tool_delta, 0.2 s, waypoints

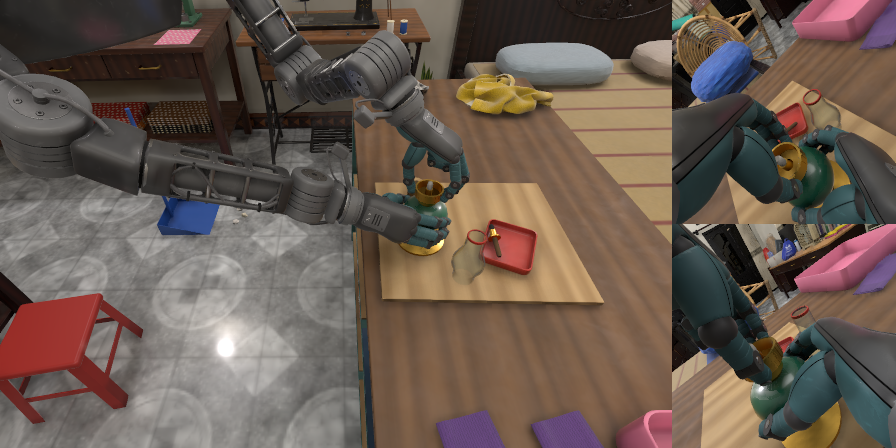R 151 458 492, 68 45 57, 64 0 -77, 75, tips 15 2 125, 21 91 126, 4 92 125, -12 87 122. L 152 406 492, 1 100 1, -95 1 31, 41, tips 15 -19 124, 24 -74 125, 6 -75 125, -10 -40 61. Base. Camera 541, -2 70 71, 100 2 0

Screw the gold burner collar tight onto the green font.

R500500500500500501485t500513500i500493500m500494500r500500500 L500500502499501556485t501485497i499508499m500509498r500500498 B500500500
